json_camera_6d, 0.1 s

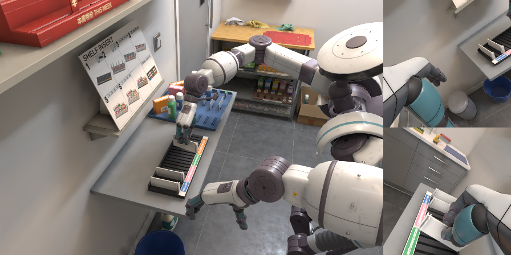R -25 55 1317, -4 85 53, -46 45 -76, 0, tips 21 50 153, 30 68 154, 6 68 155. L 75 255 837, 0 80 60, 95 19 -26, 119, tips 22 14 152, 30 -130 154, 6 -130 154. Base. Camera 972, 0 -80 -61
{"right": {"position": [-0.025, 0.055, 1.317], "rotation": [0.887, 0.277, -0.369, -0.459, 0.453, -0.764], "gripper": 0.000, "thumb": [0.021, 0.050, 0.153], "index": [0.030, 0.068, 0.154], "middle": [0.006, 0.068, 0.155]}, "left": {"position": [0.075, 0.255, 0.837], "rotation": [0.325, -0.571, 0.753, 0.946, 0.195, -0.261], "gripper": 0.119, "thumb": [0.022, 0.014, 0.152], "index": [0.030, -0.130, 0.154], "middle": [0.006, -0.130, 0.154]}, "base": [0.000, 0.000, 0.000]}

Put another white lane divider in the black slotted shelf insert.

{"right": {"position": [-0.054, 0.079, 1.303], "rotation": [0.945, 0.191, -0.264, -0.325, 0.494, -0.806], "gripper": 0.000, "thumb": [0.024, 0.073, 0.144], "index": [0.029, 0.055, 0.148], "middle": [0.006, 0.059, 0.151]}, "left": {"position": [0.075, 0.255, 0.837], "rotation": [0.326, -0.573, 0.752, 0.946, 0.196, -0.260], "gripper": 0.119, "thumb": [0.022, 0.014, 0.152], "index": [0.030, -0.130, 0.154], "middle": [0.006, -0.130, 0.154]}, "base": [0.000, 0.000, 0.000]}
